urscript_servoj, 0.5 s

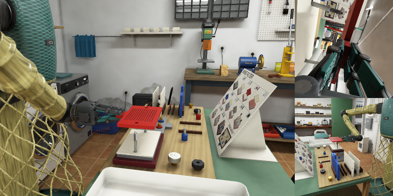R joints 83 50 36 133 -43 104 36, 586 -246 1003, 100 -6 2, -2 0 100, 12. Torso joints 819. Base. Camera 793 -949 1266, -14 95 -27, 99 14 0
servoj([1.4525, 0.8711, 0.6322, 2.3230, -0.7520, 1.8107, 0.6263])
rq_move(228)
set_torso([0.819])
set_base([0.000, 0.000, 0.0000])

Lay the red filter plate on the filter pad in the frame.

servoj([1.4544, 0.8868, 0.6195, 2.3261, -0.7609, 1.8089, 0.6309])
rq_move(255)
set_base([0.000, 0.000, -0.0001])
